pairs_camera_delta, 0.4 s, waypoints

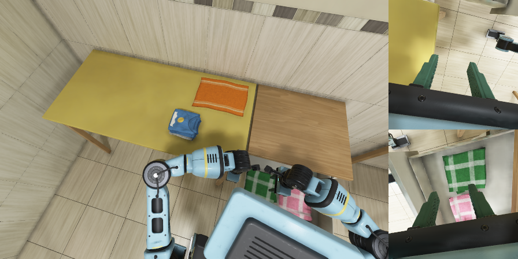R 368 257 815, -6 41 91, 28 -87 41, 50. L 174 212 838, 0 44 90, -28 86 -42, 50. Base. Camera 1787, -1 -43 -90

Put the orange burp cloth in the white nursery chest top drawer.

R: position x=+1 y=+0 z=+0 | L: position x=+1 y=+0 z=+0 | base forward=+9 left=+68 turn_left=+0.0
